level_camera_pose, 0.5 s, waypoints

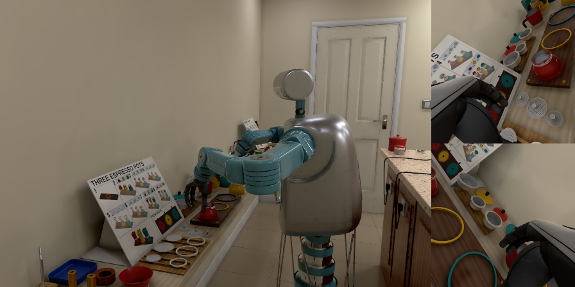R 63 432 1651, -1 100 -1, -100 -1 0, 77, tips 15 1 125, 24 93 125, 6 92 126. L -66 418 1209, 0 100 0, 61 0 -80, 62, tips 15 -9 124, 24 -85 125, 6 -85 125. Base. Camera 551, 0 16 99, 100 0 0
R516608663499600499400499500077t500500500i500500500m500500500 L483605552500600500561500420062t500500500i500500500m500500500 B500500500

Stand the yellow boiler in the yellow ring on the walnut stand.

R527612695500600500400500497077 L484604552500600500561500420062i500499500
